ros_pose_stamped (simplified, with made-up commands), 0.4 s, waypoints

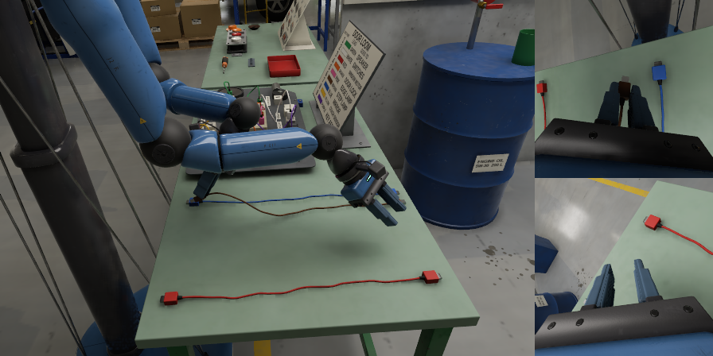R 631 -332 91, 61 -37 -70, -74 -58 -34, 32. L 230 -114 78, -57 -13 -81, 40 82 -41, 18. Base. Camera 246 -902 634, 16 81 -56, 98 -22 -4
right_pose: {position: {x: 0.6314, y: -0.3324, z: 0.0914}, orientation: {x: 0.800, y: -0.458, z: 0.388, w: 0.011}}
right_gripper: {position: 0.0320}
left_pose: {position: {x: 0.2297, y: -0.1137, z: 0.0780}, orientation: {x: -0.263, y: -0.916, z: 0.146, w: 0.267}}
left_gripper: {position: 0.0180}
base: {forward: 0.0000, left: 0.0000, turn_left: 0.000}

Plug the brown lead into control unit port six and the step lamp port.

right_pose: {position: {x: 0.6400, y: -0.2934, z: 0.0814}, orientation: {x: 0.837, y: -0.354, z: 0.416, w: 0.019}}
left_pose: {position: {x: 0.2487, y: -0.0974, z: 0.0830}, orientation: {x: -0.409, y: -0.868, z: 0.233, w: 0.158}}
left_gripper: {position: 0.0000}
base: {forward: 0.0000, left: 0.0001, turn_left: 0.000}
